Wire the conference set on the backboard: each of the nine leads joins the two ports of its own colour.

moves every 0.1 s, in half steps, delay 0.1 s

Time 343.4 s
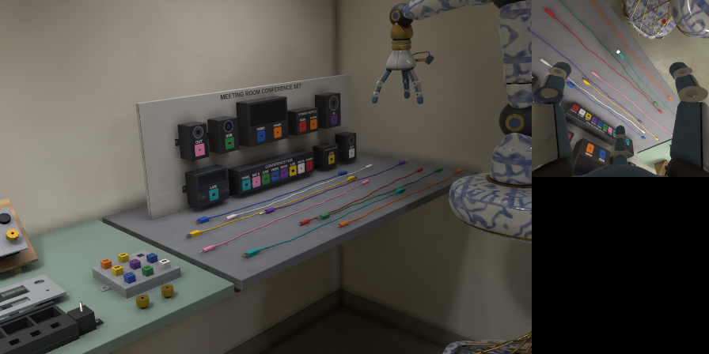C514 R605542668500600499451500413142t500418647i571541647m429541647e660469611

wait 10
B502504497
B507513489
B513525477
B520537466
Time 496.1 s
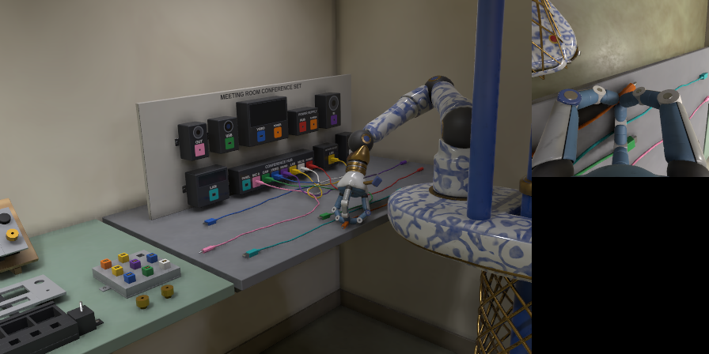C514 R551618597476581446404471499003t500489632i505503629m491506632e634537664

R509474509t500506496i496498498
R509472509t500507496i495497497m509494493
R507476508t500507495i494496496m510493492
R505482507
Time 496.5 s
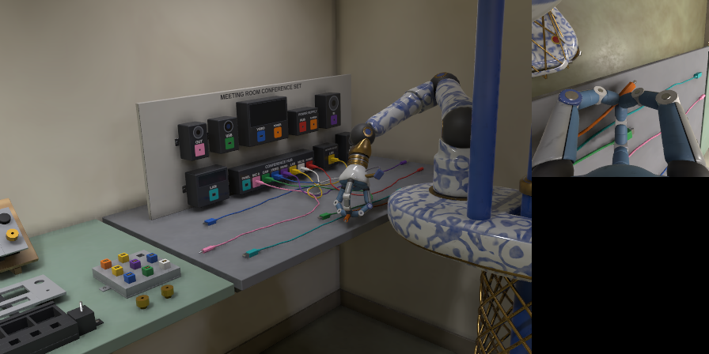C514 R553613599476581447404471499002t500490632i505503629m491506632e639534663

Rt500509495i493496496m512492491
Rt500509494i492496495m512492490
hold
hold
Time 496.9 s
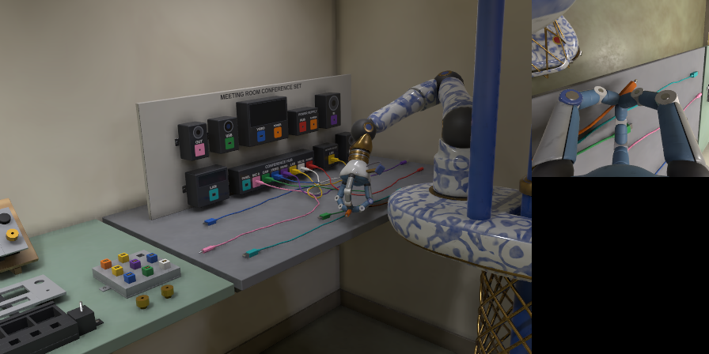C514 R554611599476581446404471499001t500490633i505503629m492506633e640534663

R503478506500504500500
R505454516500512500500e534480487
R504436531500524500500e557468478
R498434546500532500500t500511492i490494493m514490488
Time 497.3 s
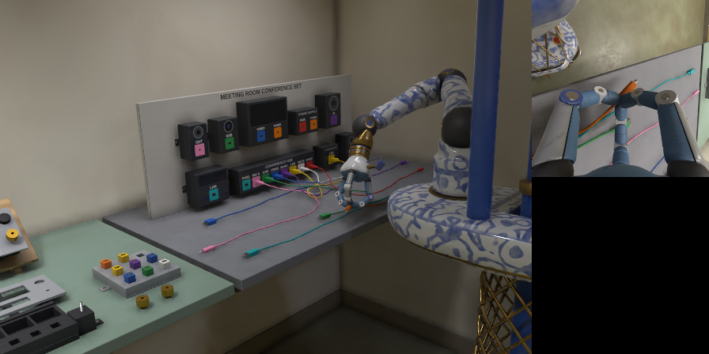C514 R554605602473581448405471504001t500490633i505503629m492506633e646530660

R491444556500536500500t500512491i489493491m516490486
R482458559499538502500t500513490i487492490m517489484
R480470559499540502500t500514490
R479474561500540500500
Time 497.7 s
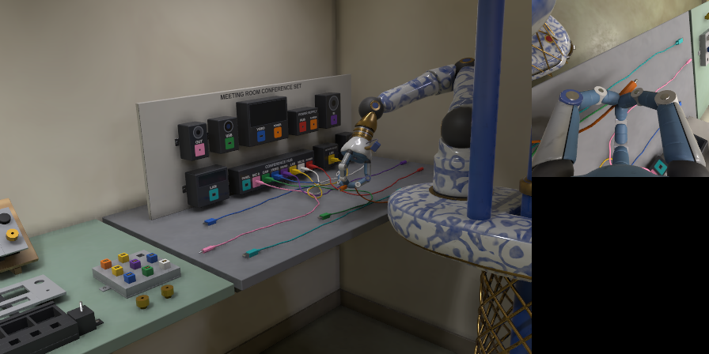C514 R551595613460581457409470529001t500490633i504503629m492506633e654522654

R479476561500540500500t500510493i491495494m514491489e513468480
R479476561500540500500m513491489
R480476559500540500500
R480478559500538500500
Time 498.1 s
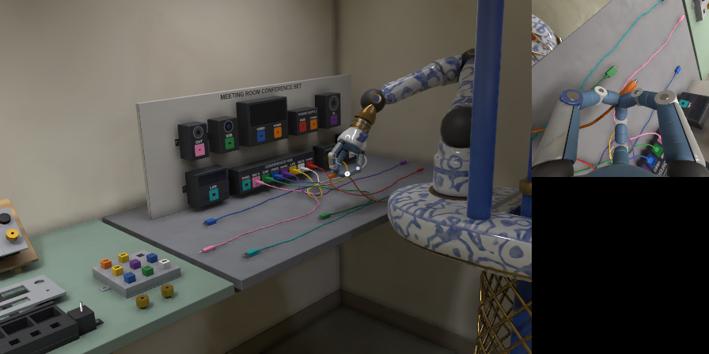C514 R547590626450581470421471554001t500490633i504503630m492506634e655514650

R478478559500538500500
R477476560500540500500
R478476559500540500500
R478476559502538501500
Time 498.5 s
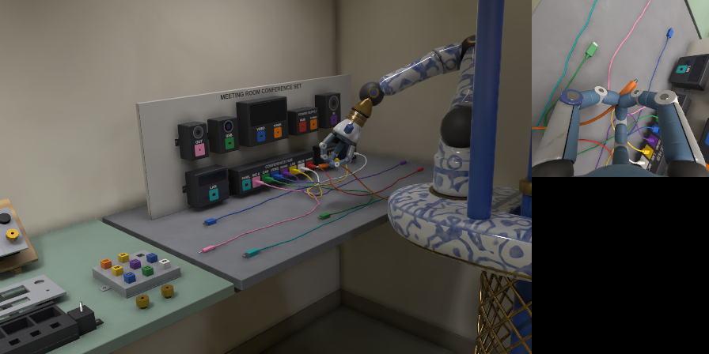C514 R542585639444581485439471574001t500490633i504503630m492506634e652503644

R478476559502538501500e469450470
R478476559500540500500t500511492i490494493m514490488
R478476559500540500500
R475474559500538500500i491495493m514491488
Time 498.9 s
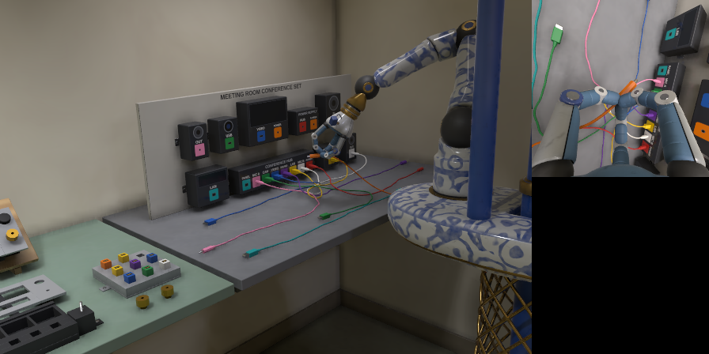C514 R537580652442581501462471588001t500490633i504503630m492506634e644493638

R475476559500538500500t500512491i489494491m515490486
R478478559500540500500t500513490i488493490m517489484
R479476557500540500500t500512491i489494491m515490486
R476474558501540498500t500513490i488493490m517489484
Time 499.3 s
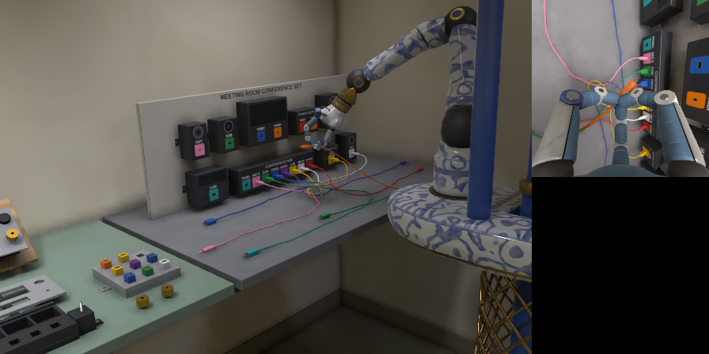C514 R532576665445582517488472595000t500490633i504503630m492506634e633485631

R475476559501538498500t500515489i486492489m518488483
R475478559501538498500e440484477
R473480560500540500500e440492486
R467484562502540501500i486492488m519488482e435500495
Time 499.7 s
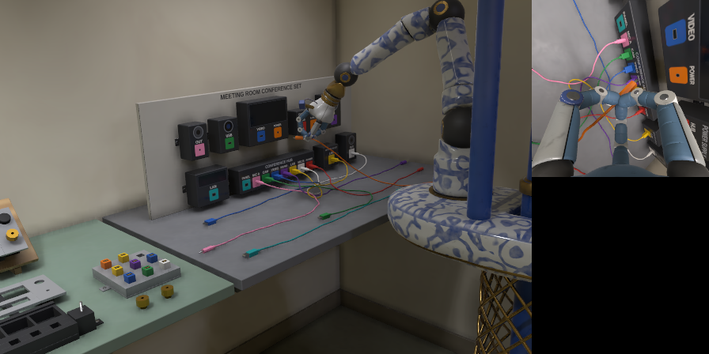C514 R527571678452582531514472595000t500491634i504503630m492506634e620481627

R460494558503534499500
R458504553501530498500
R464510542501522498500
R471510530501516498500
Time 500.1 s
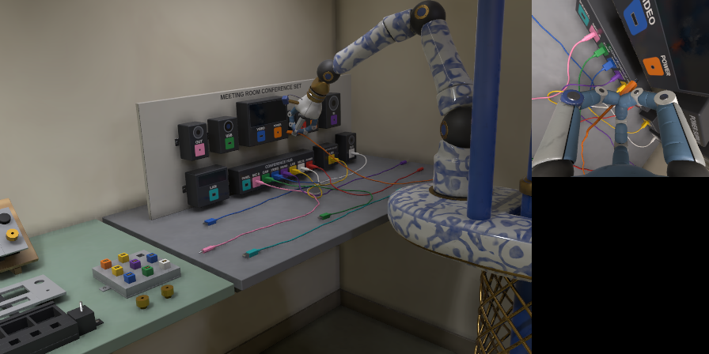C514 R519569690461582542536472589000t500491634i504503630m492506634e608485630

R485506515
Rt500514490i487492490m517488484
Rt500511492i490494493m514490488
R500502500
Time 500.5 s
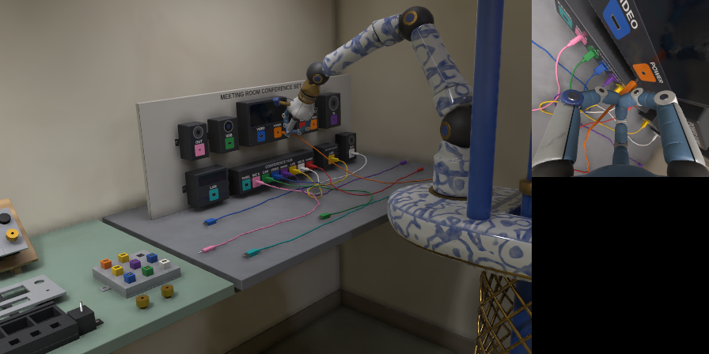C514 R517570693463582544541471587000t500491634i504503630m492506634e605486631

Ri490494492m515490487
R500500500
hold
hold
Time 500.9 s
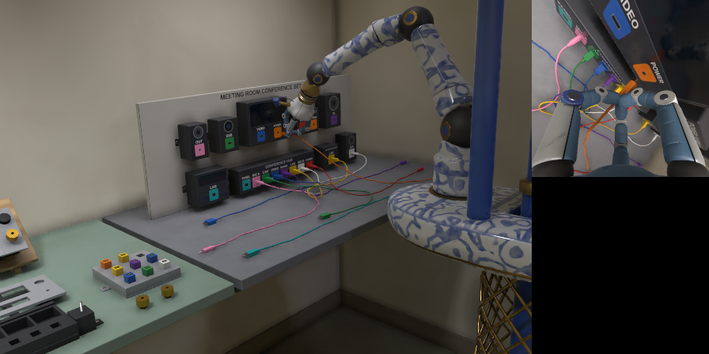C514 R517570693463582544540471587000t500491634i504503630m492506634e605486631

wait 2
R499500502
R495498504502502501500
R493496505
R493496505501502503500
R494496506
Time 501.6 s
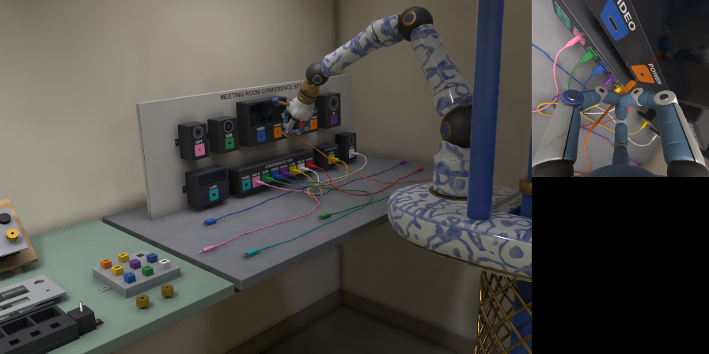C514 R515570693463581545541471586000t500491634i504503630m492506634e604486631

R494496506502500501500
R493498505504500502500
R495502504
R500504504
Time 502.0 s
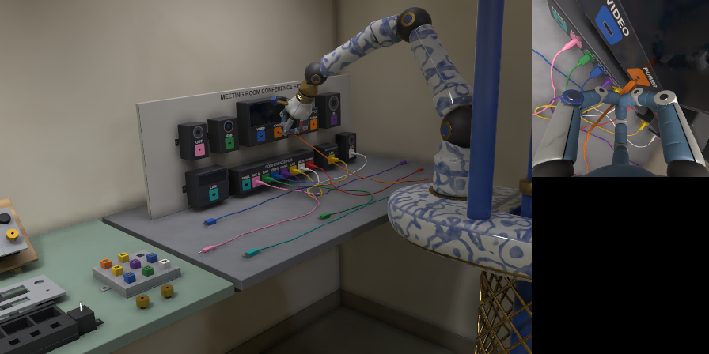C514 R514570695462580546542470586000t500491634i504503630m492506634e603487631

R502504505
R499504506
R499504506
R497504505
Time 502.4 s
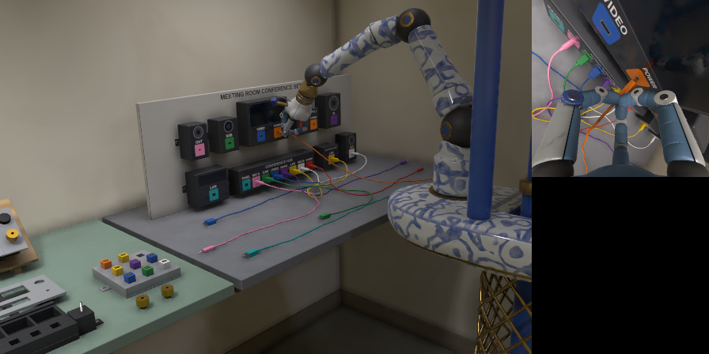C514 R514571696462580546542470586000t500491634i504503630m492506634e603488632

R497500505
R494498506t500512491i489493492m515490486
R493498505t500513490i488493490m517489484
R493500505t500515488i486492488m518488482
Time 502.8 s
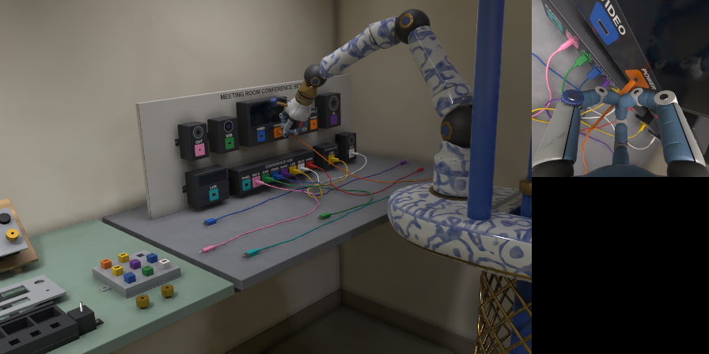C514 R514571697462580546542470586000t500491634i504503630m492506634e602488633

Ri485491487m519487481
hold
hold
hold
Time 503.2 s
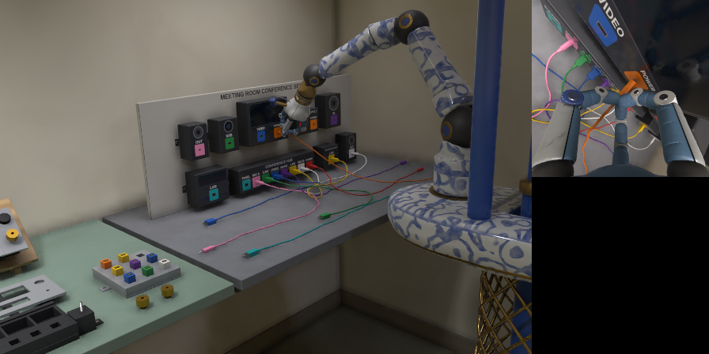C514 R513571697462580546542470586000t500491634i504503630m492506634e602488633

hold
R494500506
R491500509
R489500512
R488500514
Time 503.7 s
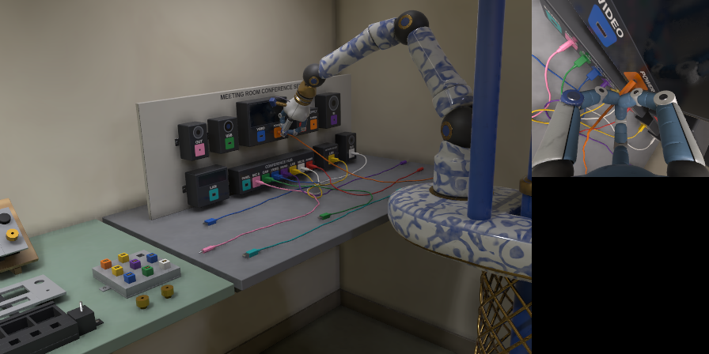C514 R513571697462580546542470586000t500490634i504502630m491506634e602489633

R489500512
R489500512
Re498510512
hold
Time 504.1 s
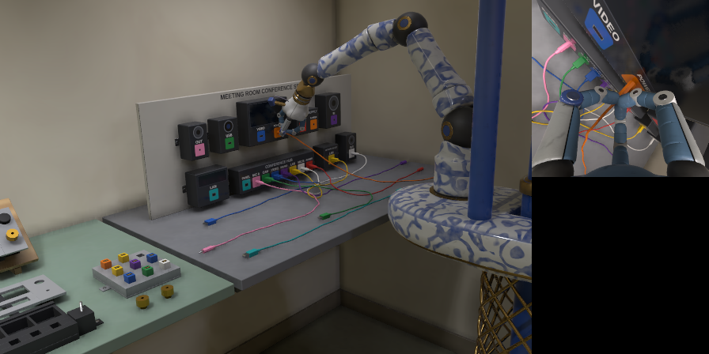C514 R512570698462580546542470586000t500490634i503502630m491505634e601490634

hold
hold
R498500504t500514489i489494490m518490484
R504498497t500506494i498499496m509495491
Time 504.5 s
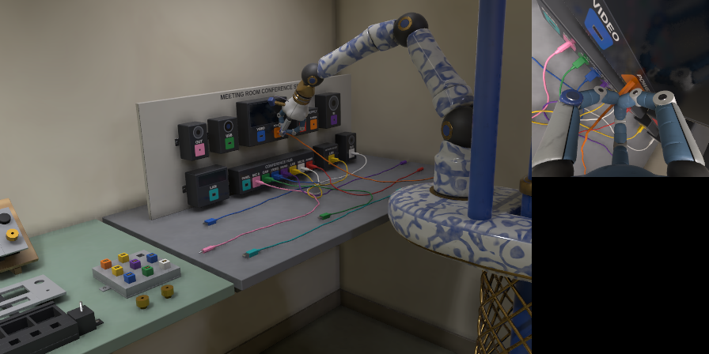C514 R512570698462580546542470586000t500490634i503502630m491505634e602490634

R505498496t500496497i508505501m498501496
Rt500493499i511507503m493503499
Rt500492500i510506503m493503500
R501498498m494503501
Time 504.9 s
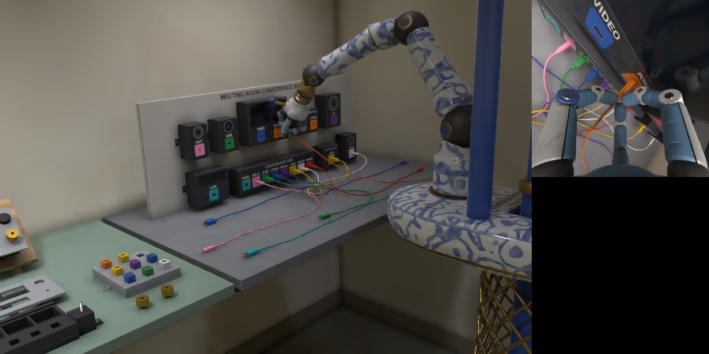C514 R513570697462580546542470586014t500484632i512507632m487507632e602489634

R510492490498502499500t500498500
R522484480498506499500m499501500
R543482478500512500500
R565488485500518500500
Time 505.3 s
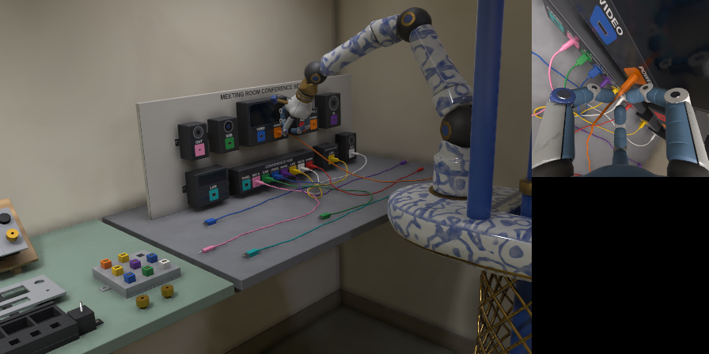C514 R517568694464580548546471584019t500482632i515509633m485509633e605485629

R586500505498526499500
R599512527498532499500
R601524545498534499500e516492491
R595530551498536499500e512500502
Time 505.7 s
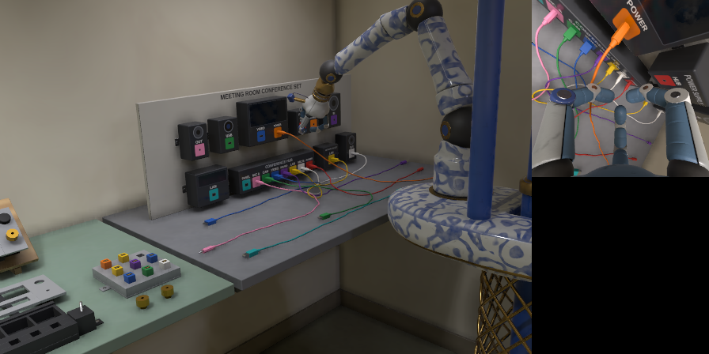C514 R537570699474580554562471573019t500482632i515509633m485509633e609480623

R595534555499536497500e508506511
R593534556499534497500
R592534558500534500500
R592534558500534500500
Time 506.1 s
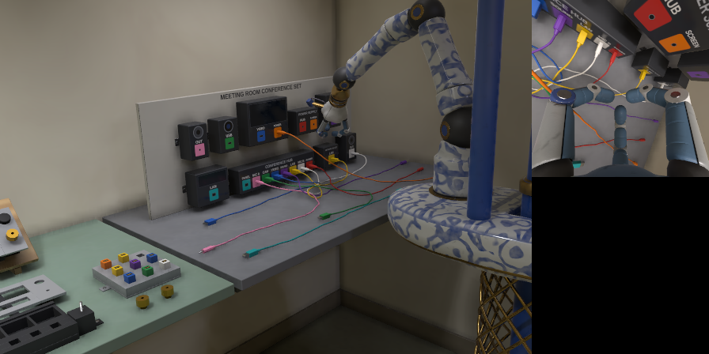C514 R557577710489581557578472555019t500482632i515509633m485509633e610482626

R593532559501534498500
R593534559499534497500e506522535
R592534560500536500500e509526539
R591534559500536500500
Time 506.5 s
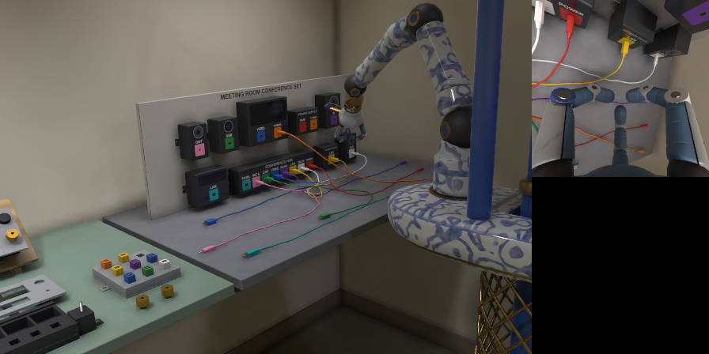C514 R576584723503581558590472534019t500482632i515509633m485509633e612486633

R592532558500534500500
R592532558500534500500
R595534560501534498500
R592534558499534497500e516544547
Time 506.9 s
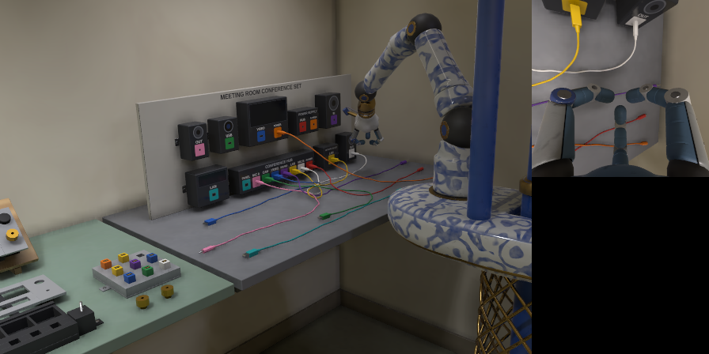C514 R596591735518582555595472511019t500482632i515509633m485509633e613493641

R591536560500534500500
R592538560500534500500
R589542559501534498500
R585544557501532498500
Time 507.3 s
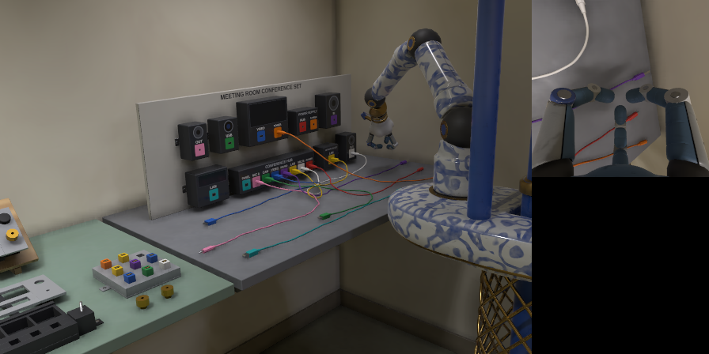C514 R615599747531582548595472488019t500482632i515509633m485509633e617505651

R569548548500528500500
R556550539500524500500
R534546525503516499500e507558529
R517538516503510499500e504542518
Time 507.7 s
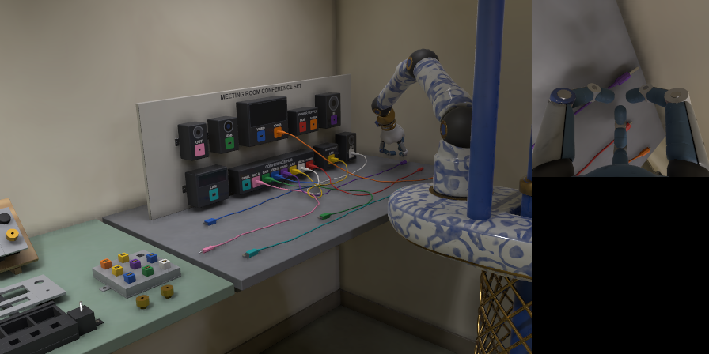C514 R628609755539582542592471472019t500482632i515509633m485509633e619519659

R505522507
hold
hold
hold
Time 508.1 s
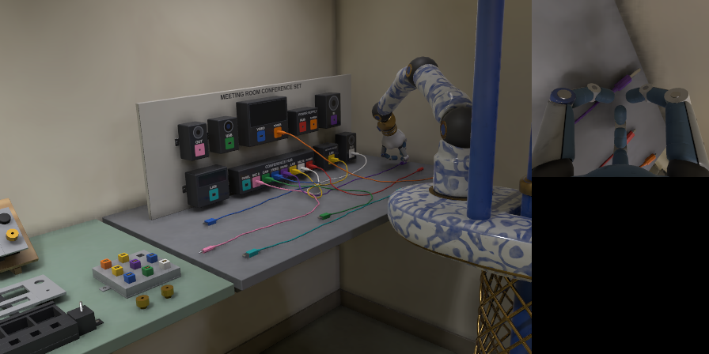C514 R628612756539582542591472470019t500482632i515509633m485509633e619522661

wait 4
R501500503
R503502504500502500500
R504506505
R505506507500502500500
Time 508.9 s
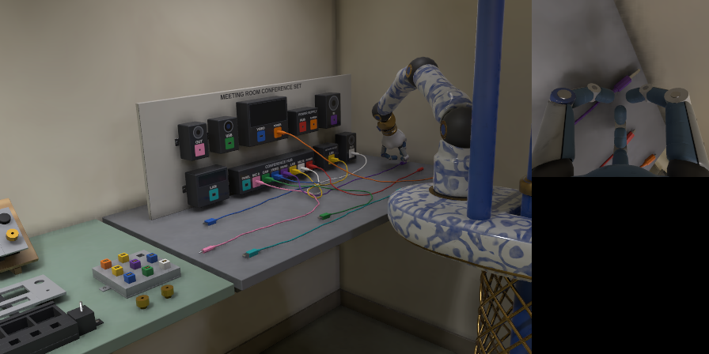C514 R629612756540582541591472469019t500482632i515509633m485509633e619523661

R505506507500502500500
R506508506
R506508506500502500500
R506506506
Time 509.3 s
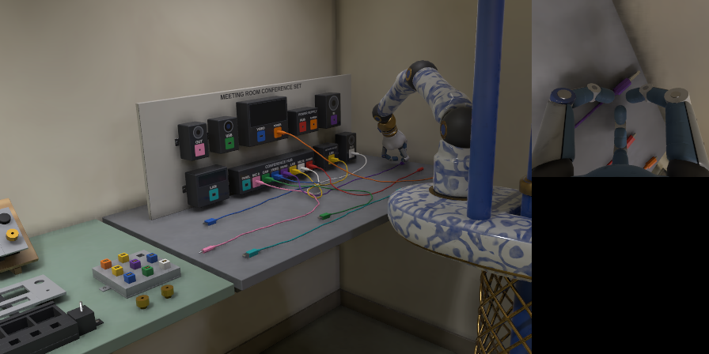C514 R630614758540582541590472468019t500482632i515509633m485509633e619526662

R504508505500502500500
R504508505
R503510504
R503510504
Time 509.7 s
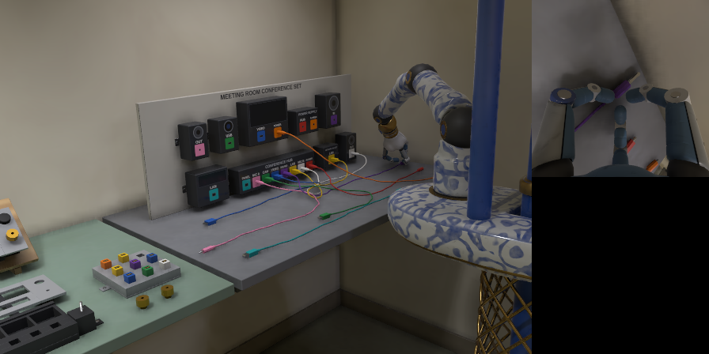C514 R631615759541582540590471467019t500482632i515509633m485509633e619528663

R501510503
R502510501
R502510501
R502510501
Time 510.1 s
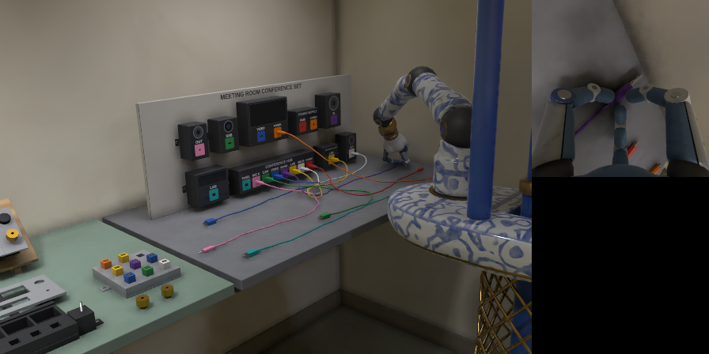C514 R631618759541582540590472467019t500482632i515509633m485509633e619530663

R500510500
R500512500
R500500500m500499500
Rt500500501
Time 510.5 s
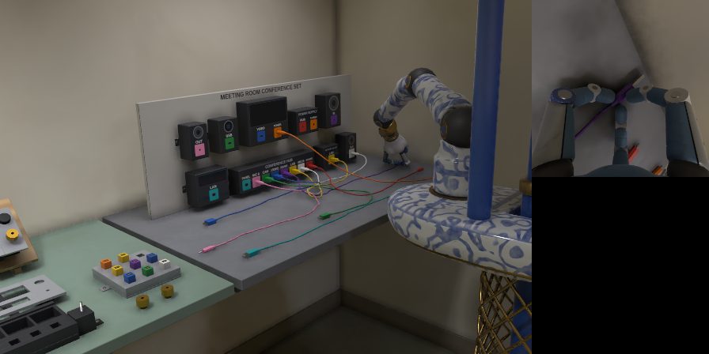C514 R631618759540582540590472467019t500483632i515509632m486510632e619531663

hold
Rt500500501m499499500
hold
hold
R503504499499502497500t500502500i499499500m501499500
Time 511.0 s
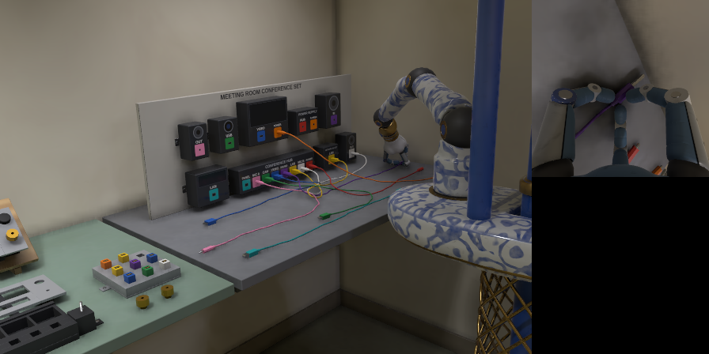C514 R631618759540582540590472467019t500483633i515509632m485509632e619530663

R503506499t500505500i496498500m504498500
R503508499t500505500
R503510499t500502500i499500500m504498500
Rt500499499m504498500
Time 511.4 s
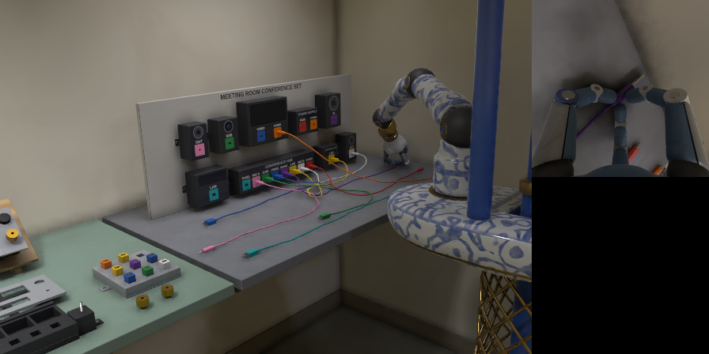C514 R631618759541582540590471467014t500485633i514509633m489507632e618531663

Rm504497500
Rt500503498i497498498m503498498
Rt500505498i495497497m504498496
hold
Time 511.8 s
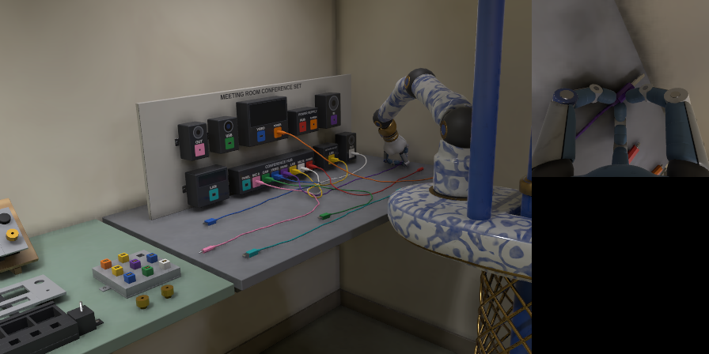C514 R631618759541582540590471466013t500485632i514508631m490506633e618531663

Ri496498499
R503500499t500503499
R501492498
R497484496
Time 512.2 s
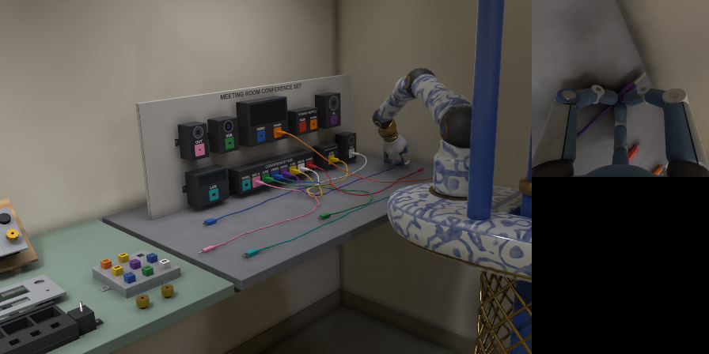C514 R631618759542582540590471466008t500487632i511507630m491506631e618530663

R495476493t500503498m503497498
R491474491t500503498i497498498m503496498
R490474493t500504498i497498498m504495498
R490476493t500505498i496497498m505495497
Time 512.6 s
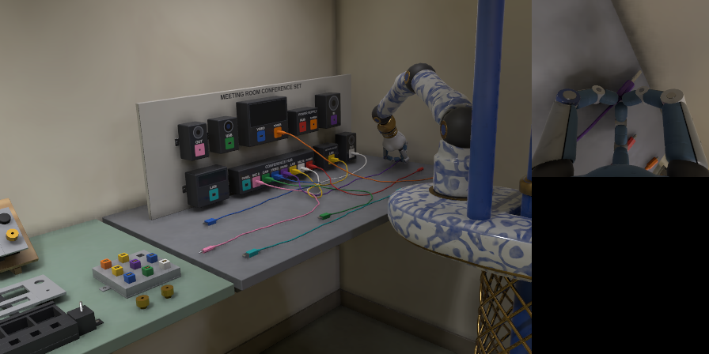C514 R630613758542582540590471467006t500488632i509505629m492506631e618526662

R494482494t500506497m505494496
R497490496t500506497i496498499m507495495
Rt500506496i496498498m508494494
Rt500507496i496498498m509494493
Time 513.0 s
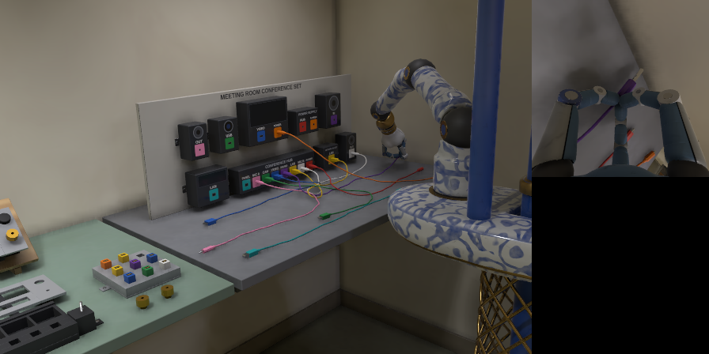C514 R629611757542582540590470467002t500490632i506503629m492506632e617524661

Rt500508495i495497497m510493492
R498496499m511493492
R494478494500496500500t500509494i494496496m512492491
R488456489500488500500
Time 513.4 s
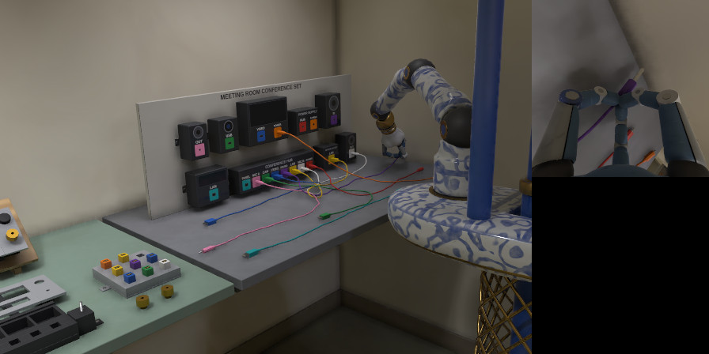C514 R628609756541582540590470467001t500490632i506503629m492506632e617522661

R478434482502476501500i493496495m512491490
R469426477500468500500e519420460
R462436473500464500500t500511493i491495494m514490488e522428459
R457452475500462500500t500512492i490495493m515489487
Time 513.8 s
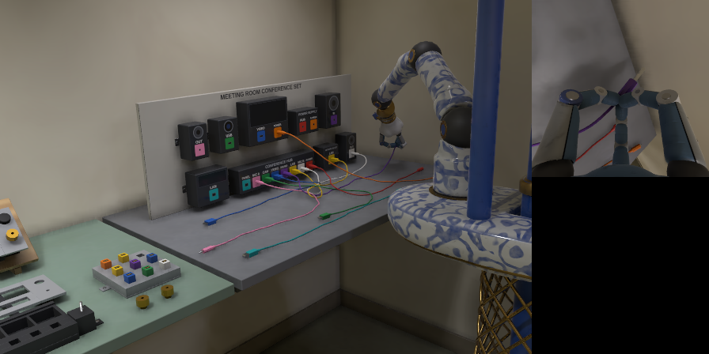C514 R622596752532581548595470486001t500491632i506503629m493506633e620507653

R454462476500460500500t500512491i489494492m516489486
R452464475500460500500t500513491i488494491m517488485
R455466474499462502500t500514490i488493490m518488484
R455466474499462502500m518487483
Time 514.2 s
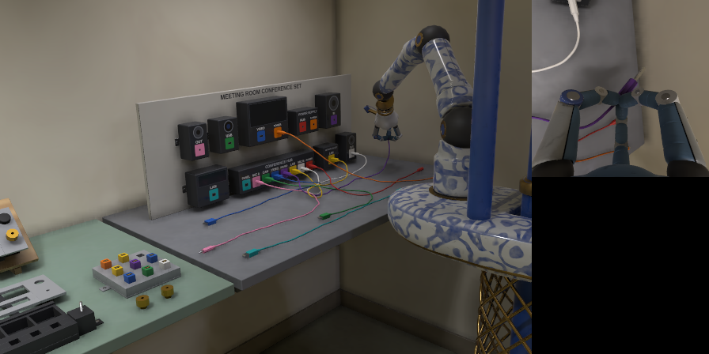C514 R612588747518581556595470513000t500491633i505503629m493507634e623497646

R454466476500462500500
R454466476500462500500
R456464477501462503500
R456464477501460503500
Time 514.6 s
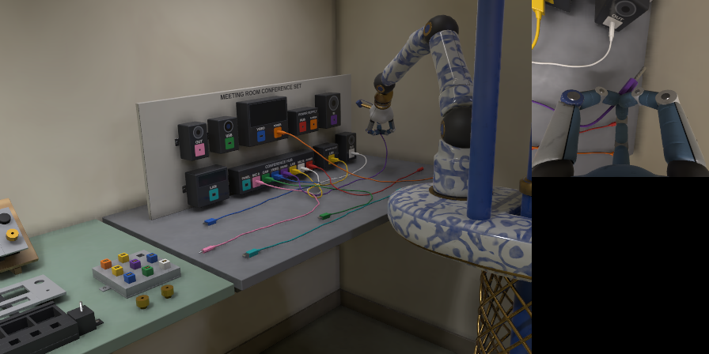C514 R602581742502581559587470538000t500491633i505503629m493507634e628491640

R456464477499460502500
R456464477500462500500
R456464477500462500500e549500490
R457464479501460503500
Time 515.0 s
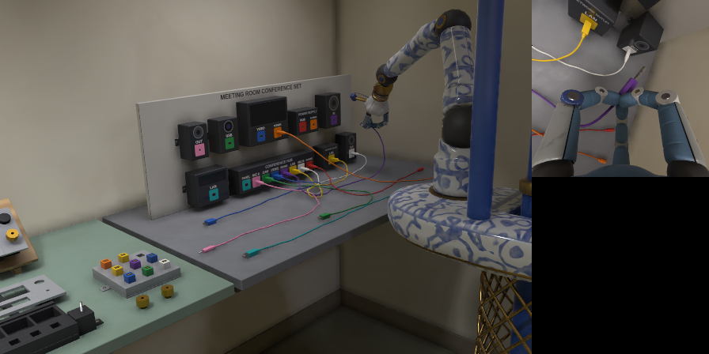C514 R592574737486581557573470561000t500491633i505503629m493507634e635489636

R456468488501460503500t500514489i487493489
R454476498499462502500
R450490517499466502500t500513490i489494491m516488484
R455502533499472502500t500511492i490495493m515489487
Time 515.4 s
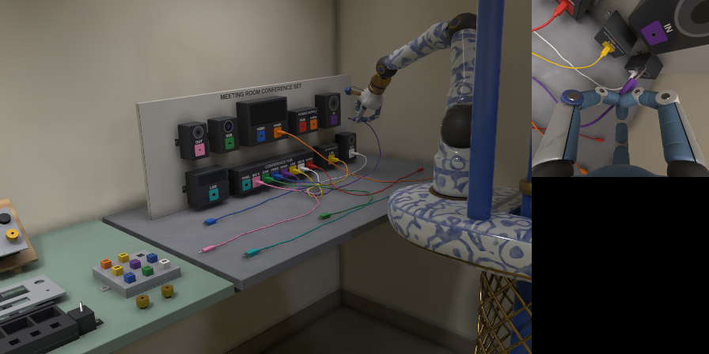C514 R582569736470581551554470578000t500491633i505503629m493507634e643495640

R465508536502478501500i491495494m513489488
R472508528502484501500
R485504515
Rm514489487
